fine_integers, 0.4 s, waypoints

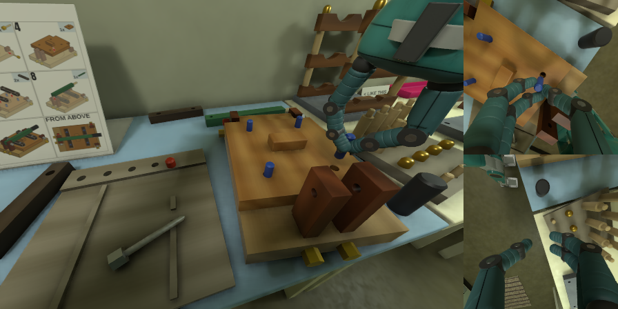R 329 -379 160, 4 0 -100, 100 3 4, 27, tips 0 -22 146, 12 22 147, -12 22 146. L 362 -159 124, 11 2 -99, -78 -61 -10, 0, tips 0 8 144, 12 -14 147, -12 -1 143. Base. Head 0 40. Camera 193 -1 243, 77 0 -64, 0 -100 0
32936,-37936,16034,21654,22322,431,2702,0,-2237,14584,1151,2172,14660,-1152,2177,14632,36234,-15854,12362,-27613,13493,-1428,0,0,779,14426,1151,-1351,14682,-1152,-72,14333,0,0,0,-8,6974

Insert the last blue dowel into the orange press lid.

32937,-37917,16030,21656,22323,430,2763,0,-2260,14589,1151,2139,14651,-1151,2165,14669,36266,-16190,11260,-27664,13518,-1498,0,0,-274,13926,1151,233,13995,-1152,284,14161,2,2,0,11,6974
